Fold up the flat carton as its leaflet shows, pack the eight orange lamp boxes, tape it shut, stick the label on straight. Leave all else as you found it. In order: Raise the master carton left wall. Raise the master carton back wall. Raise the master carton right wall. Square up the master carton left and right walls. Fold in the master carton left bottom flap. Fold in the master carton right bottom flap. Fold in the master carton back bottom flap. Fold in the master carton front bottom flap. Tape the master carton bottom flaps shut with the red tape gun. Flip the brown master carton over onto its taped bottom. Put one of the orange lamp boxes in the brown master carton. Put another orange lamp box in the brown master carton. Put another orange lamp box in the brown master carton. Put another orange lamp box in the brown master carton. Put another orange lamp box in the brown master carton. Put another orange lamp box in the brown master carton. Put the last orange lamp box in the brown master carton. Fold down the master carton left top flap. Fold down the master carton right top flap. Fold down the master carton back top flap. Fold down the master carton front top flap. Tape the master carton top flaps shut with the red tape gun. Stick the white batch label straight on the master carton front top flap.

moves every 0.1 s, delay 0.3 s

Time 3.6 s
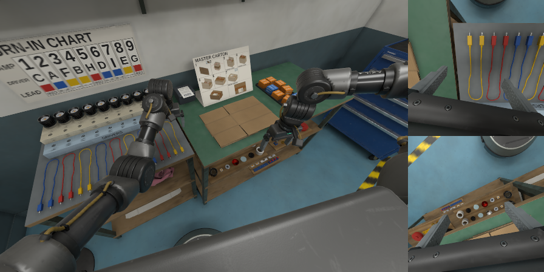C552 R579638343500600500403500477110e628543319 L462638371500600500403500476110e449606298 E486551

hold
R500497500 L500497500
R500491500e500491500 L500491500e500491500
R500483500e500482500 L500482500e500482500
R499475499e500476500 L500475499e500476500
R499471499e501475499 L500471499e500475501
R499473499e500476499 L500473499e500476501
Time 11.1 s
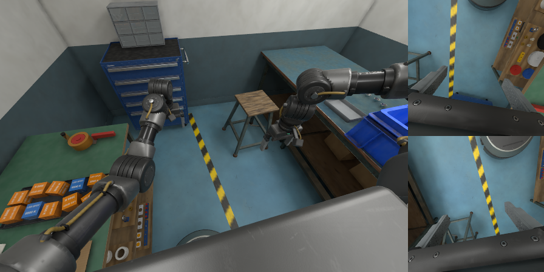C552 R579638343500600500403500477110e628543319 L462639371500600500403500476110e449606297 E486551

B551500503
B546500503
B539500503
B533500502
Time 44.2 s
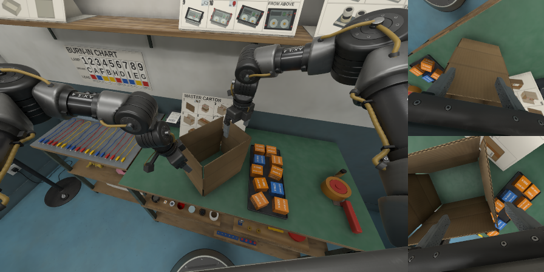C548 R537619368500600500581500558110e581526329 L482629333527594520442499581080e405544319 E495547

R491511492 L513497508501501498500
R483502487 L520495513503500496500
R478499485 L523498515505500493500
R479502485 L521504515506500491500
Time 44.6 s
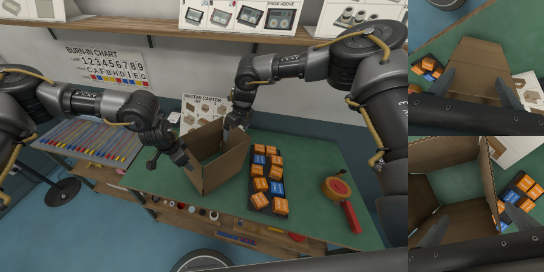C548 R537626367500600500582500557110e581531330 L484628334528594519443500582080e407544319 E495547

R479507486 L521510515507500490500e498523501
R479510486 L521515515508500489500e496526501
R481513487 L520519514508500489500e493533499
R484515488499500501500 L516520511507500489500e490536496
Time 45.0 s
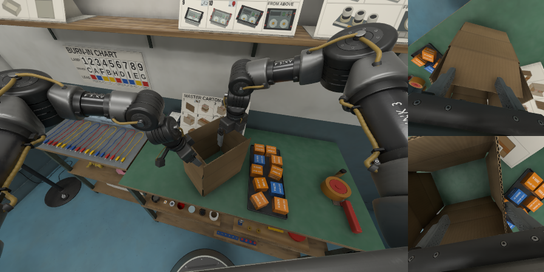C548 R530627362500600501582499557110e578532332 L492628340536590524443501582080e408548320 E495547

R485517490 L511519508507500490500e489538493
R487518491 L507518505506500491500e487536491
R489519493 L504516503505500492500e487530491
R491519494 L502514501504499494500
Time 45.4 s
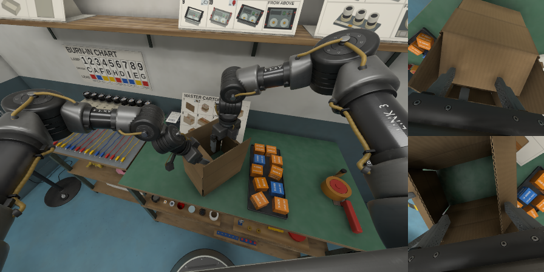C548 R523631357500600501582499557110e573534333 L500634345549581533443500582080e406560320 E495547

R493519495 L500510500502499496500
R495518496 L499506500
R496516497 L499504500500500500500
R498513498 L497500498500500500494
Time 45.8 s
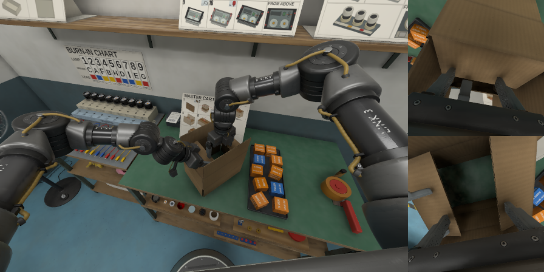C548 R519638354500600501582499557110e570540334 L503640347557572539443500582080e402572316 E495547

R499510499 L485484492499500501500
L472468486497501503469
L468457490493501506500
Re500501500 L471454499490500509467e494438501
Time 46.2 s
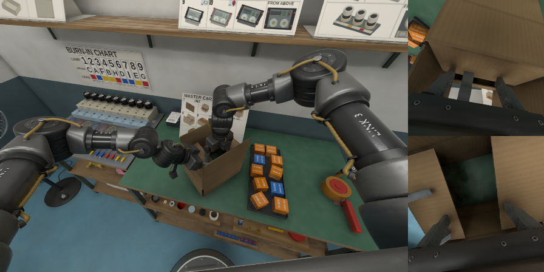C548 R517644353500600501582500557110e568544334 L502641347558571540443500582080e400574315 E495547

L476457511488500510500e503438502
L480465521488501510480
L487478539488501507500
L493489555488501504485
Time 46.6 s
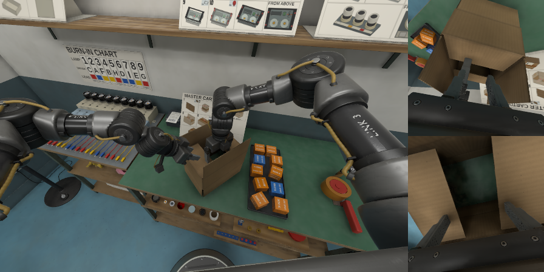C547 R518645353500600500582500557110e568545335 L491626344553577534443503582035e394557315 E495547

L497498564489501503500
L499503562490501502500e549493516
L501515543494500501500e539500512
L502525520498500501500
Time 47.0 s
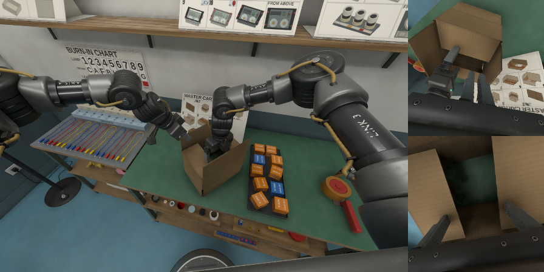C547 R518645353500600500582500557110e568544335 L485616358546587520444511582001e400544317 E495547

L507522498499500500500
L513509487499499499500
R500502500 L517504481497499498500
L518506480495500497500
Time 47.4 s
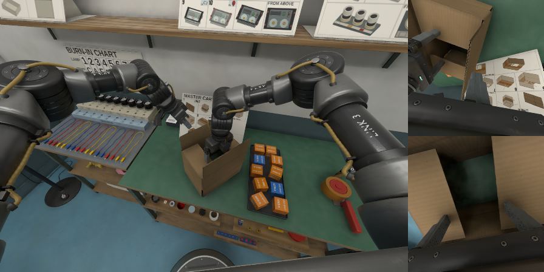C548 R517645353499600500582500557110e567545334 L485622375544589510445518581000e415545321 E495547

L518512479494500496500
L517516480494500495500
L515521481494500496500
L513525483494501496500
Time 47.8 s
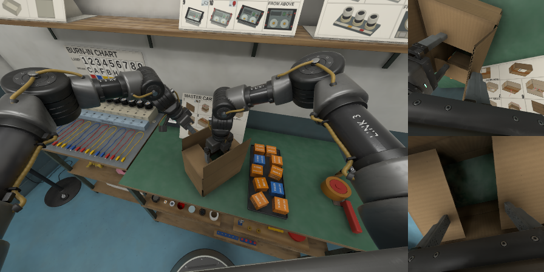C547 R518645353500600500582500557110e568545335 L491625370546588507444523580000e416548322 E495547

L511527486494501496500
L508526489494500496500
L505523492495500497500
L502519495496500498500
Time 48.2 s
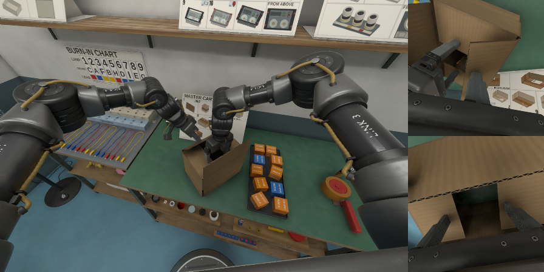C547 R518645353500600500582500557110e568545335 L497631362552586500446532578000e415555323 E495547

L501516497497500498500e502508500
L500514498497500499500e503507500
L499510499e502505499
hold
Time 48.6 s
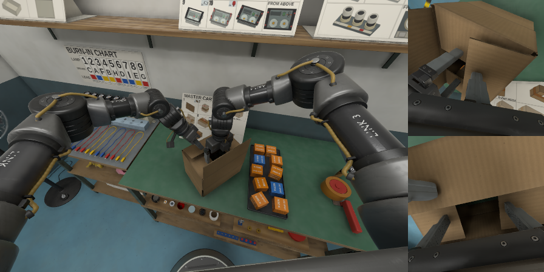C548 R518645353500600500582500557110e568545335 L499638359556583494448540576000e416562322 E495547

hold
hold
R503477502500501500489 L499504500
R507452504500501500474e511464494 L499505500
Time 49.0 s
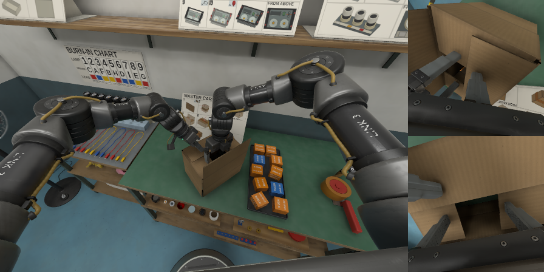C548 R517645353500600500582500557110e567545335 L500641358557582492449543575000e416563322 E495547

R511436505e515452490
R514439502500500501474
R524455492502499504500
R535475480505499508486
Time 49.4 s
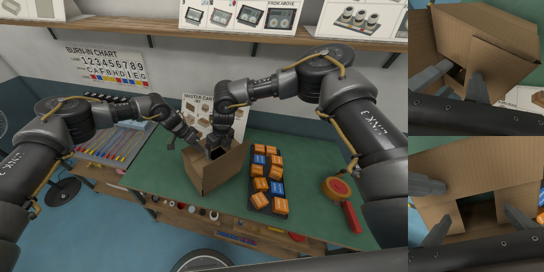C548 R519636353500600500583500556096e570538333 L500642358557582492449543575000e417564322 E495547

R545491471507499512500
R546500468508499513500
R532515477506499510500
R512526491
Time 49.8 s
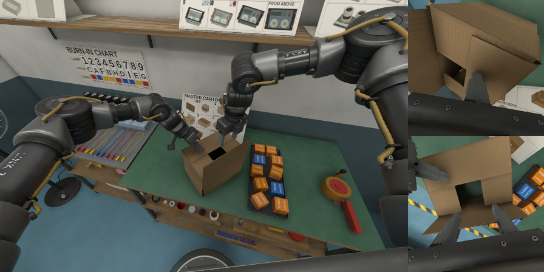C548 R528618351494600504582502557057e586525328 L500642358557582492449543575000e417564322 E495547

R490521506501500501500
R476509515501500500500e480502511
R473504518503501501500
R478507518505501501500
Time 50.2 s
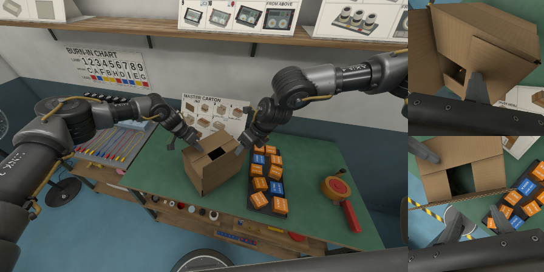C547 R540622342481597513581508559056e608532322 L499642359557582492449542575000e416564323 E495547

R482511518507501502500
R485514520507501502500
R487519521507501502500
R490522521507501502500
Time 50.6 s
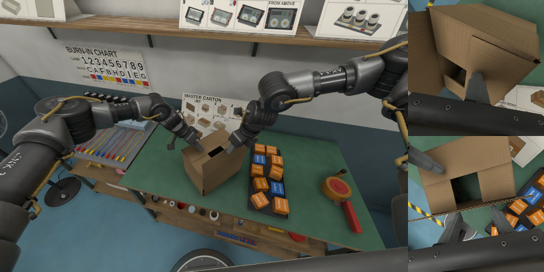C548 R532625348480597516581507558056e601533326 L500642359557582493449542575000e417564322 E495547

R495526518506501501500
R500527516506501501500
R504525513506502500497
R507521510505502500500
